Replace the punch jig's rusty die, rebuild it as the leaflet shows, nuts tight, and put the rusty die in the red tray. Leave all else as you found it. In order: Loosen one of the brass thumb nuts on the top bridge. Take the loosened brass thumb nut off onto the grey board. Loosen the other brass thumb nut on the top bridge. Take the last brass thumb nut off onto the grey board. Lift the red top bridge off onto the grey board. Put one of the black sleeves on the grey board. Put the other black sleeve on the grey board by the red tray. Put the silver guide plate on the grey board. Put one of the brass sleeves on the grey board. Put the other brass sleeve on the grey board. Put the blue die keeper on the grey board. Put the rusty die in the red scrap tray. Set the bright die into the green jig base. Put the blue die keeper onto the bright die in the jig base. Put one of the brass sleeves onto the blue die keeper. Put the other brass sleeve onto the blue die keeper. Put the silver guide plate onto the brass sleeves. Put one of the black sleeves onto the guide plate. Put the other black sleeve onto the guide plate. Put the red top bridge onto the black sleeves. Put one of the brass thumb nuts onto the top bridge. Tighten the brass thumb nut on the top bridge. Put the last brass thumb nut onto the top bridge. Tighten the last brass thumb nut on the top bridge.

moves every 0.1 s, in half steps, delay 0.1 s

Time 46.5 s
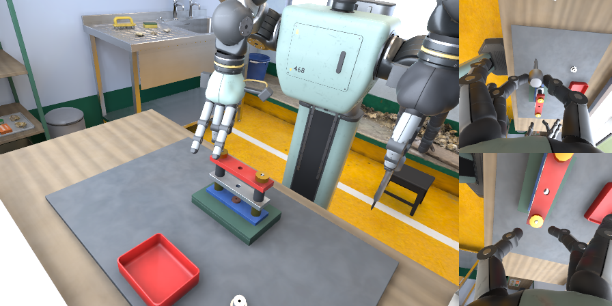C534 R505584395500600500466500406043t500469645i523603629m500529647r477603629e483498466 L574563346500600500433500426020t500520645i523422645m500483646r477422645e640484385

hold
hold
hold
R500498504
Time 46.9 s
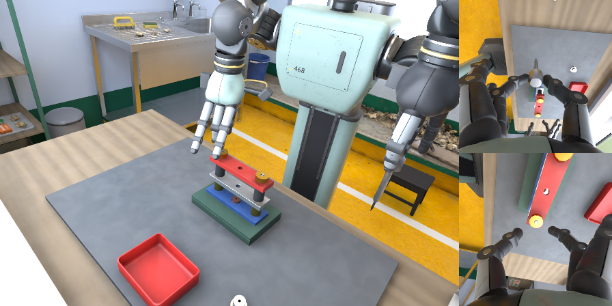C534 R505584395500600500466500406043t500469645i523603629m500529647r477603629e482498466 L574563346500600500433500426020t500520645i523422645m500483646r477422645e640484385

hold
R500510502500508500500t500504500m500496500
R500532500500522500500t500505500m500495500
R500546500500524500500t500505500m500495500
R500544500500516500500t500505500m500495500
